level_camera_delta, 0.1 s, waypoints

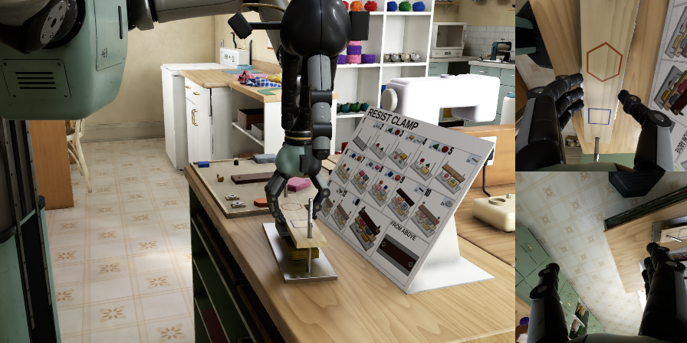R 63 119 574, 0 100 0, -2 0 100, 126, tips 0 -75 145, 23 74 147, 0 74 147, -23 74 147. L 79 373 963, -2 100 0, 99 2 14, 51, tips 0 35 144, 23 -34 146, 0 -34 146, -23 -34 146. Base. Camera 461, 0 28 96, 100 0 0

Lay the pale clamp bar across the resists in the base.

R500499500500500500500t500500500i500500500m500500500r500500500 L500502500500500500485t500481495i500510498m500511498r500510498 B499500500
